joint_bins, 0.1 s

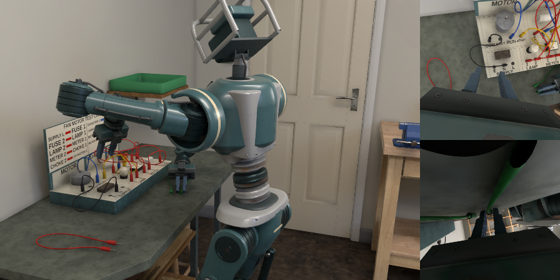R joints 51 43 -84 73 130 -76 66, 365 -143 15, -48 72 -51, -83 -56 0, 15. L joints 111 49 -114 123 73 -66 71, 460 168 232, 43 -6 -90, -15 -99 0, 39. Torso joints 461. Base. Camera -663 1205 701, 53 -80 -27, -83 -55 1

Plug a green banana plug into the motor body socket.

128 128 128 128 128 128 128 0 128 128 128 128 128 128 128 172 128 128 128 128
